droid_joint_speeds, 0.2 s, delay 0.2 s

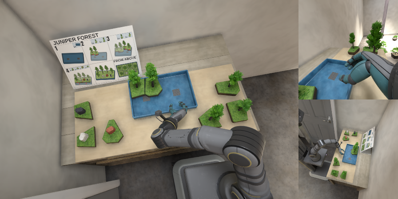R joints -15 31 37 116 96 -82 28, 460 170 134, 80 2 -60, 3 -100 -1, 28, tips 13 19 105, 18 60 106, 3 60 105. Torso joints 499. Base. Camera 181 282 961, 37 1 -93, -15 -99 -7

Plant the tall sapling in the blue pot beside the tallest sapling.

[0.06, -0.23, 0.05, 0.41, 0.50, -0.10, 0.39, 0.65, 0.000, 0.000, 0.000, 0.000, 0.000, 0.000, 0.000, 0.000, 0.000, 0.000, 0.000, 0.000, 0.00]
